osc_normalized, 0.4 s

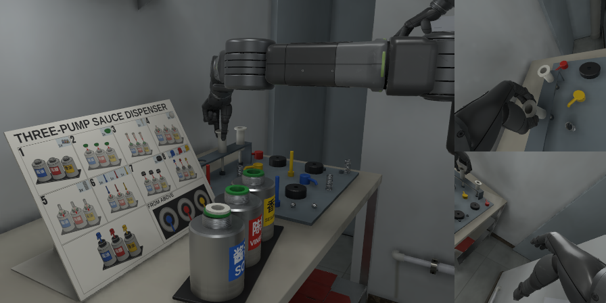R 631 -316 369, 0 0 -100, 83 56 0, 96, tips 15 -12 123, 21 106 124, 4 106 125, -13 107 122, -28 104 102. L 639 366 135, 0 0 -100, -99 16 0, 20, tips 15 -29 124, 24 -64 126, 6 -64 125, -10 -41 58, -21 -40 53. Base. Camera -483 796 421, 89 -36 -27, -37 -93 0

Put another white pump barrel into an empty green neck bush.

[-0.002, 0.001, 0.001, 0.000, 0.000, 0.000, -1.00, 0.000, 0.000, 0.000, 0.000, 0.000, 0.000, 0.000, 0.000, 0.000, 0.000, 0.000, 0.000, 0.000, 0.000, 0.000, -0.008, 0.001, 0.363, 0.000, 0.000, 0.000, 0.91, 0.000, 0.000, 0.000, 0.000, 0.000, 0.000, 0.000, 0.000, 0.000, 0.000, 0.000, 0.000, -0.002, -0.006, -0.004, 0.000, 0.000, 0.000]
